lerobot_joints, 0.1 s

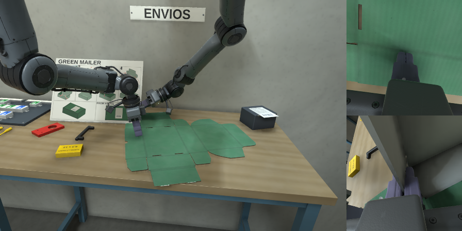R joints 40 35 -89 60 -16 39 62, 459 -104 64, 11 89 -43, 80 -34 -49, 7. L joints 10 0 -47 73 -44 -68 -11, 308 -78 18, -3 -17 -99, -98 19 0, 0. Torso joints 688. Base. Camera -491 109 435, 85 -36 -38, -38 -92 3
{"right_j1.pos": 39.9, "right_j2.pos": 34.7, "right_j3.pos": -89.0, "right_j4.pos": 59.8, "right_j5.pos": -15.6, "right_j6.pos": 39.4, "right_j7.pos": 62.2, "right_grip.pos": 8, "left_j1.pos": 10.0, "left_j2.pos": 0.0, "left_j3.pos": -46.9, "left_j4.pos": 72.9, "left_j5.pos": -44.2, "left_j6.pos": -68.0, "left_j7.pos": -11.2, "left_grip.pos": 0, "t1.pos": 688.2, "forward.pos": 0.0, "left.pos": 0.0, "turn_left.pos": 0.0}

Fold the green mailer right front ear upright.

{"right_j1.pos": 39.6, "right_j2.pos": 34.8, "right_j3.pos": -88.7, "right_j4.pos": 59.6, "right_j5.pos": -15.1, "right_j6.pos": 40.5, "right_j7.pos": 62.0, "right_grip.pos": 0, "left_j1.pos": 9.9, "left_j2.pos": 0.3, "left_j3.pos": -47.0, "left_j4.pos": 72.6, "left_j5.pos": -43.9, "left_j6.pos": -67.0, "left_j7.pos": -11.5, "left_grip.pos": 5, "t1.pos": 688.3, "forward.pos": 0.0, "left.pos": 0.1, "turn_left.pos": 0.0}
